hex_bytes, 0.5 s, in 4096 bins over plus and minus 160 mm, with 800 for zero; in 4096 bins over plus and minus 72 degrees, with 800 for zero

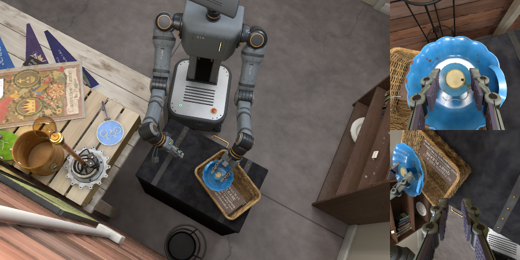R 14 1510 409, 55 81 -19, -77 58 26, 20. L 210 1555 324, -41 78 -47, -75 1 66, 43. Camera 2359, 6 94 33, 100 -6 0

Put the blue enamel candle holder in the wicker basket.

8007FF801800800800CFA7AA65B83496A80B634AE4
